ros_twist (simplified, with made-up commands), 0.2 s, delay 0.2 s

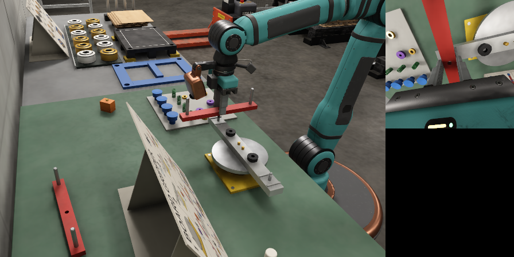R 495 -11 122, 0 0 -100, 1 100 0, 30. Base. Camera 941 796 632, -34 -77 -54, -92 38 4

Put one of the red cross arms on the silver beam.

twist: {linear: {x: 0.000, y: 0.000, z: -0.034}, angular: {x: 0.00, y: 0.00, z: 0.00}}
gripper: {position: 0.000}
cmd_vel: {linear: {x: 0.000, y: 0.000}, angular: {z: 0.00}}
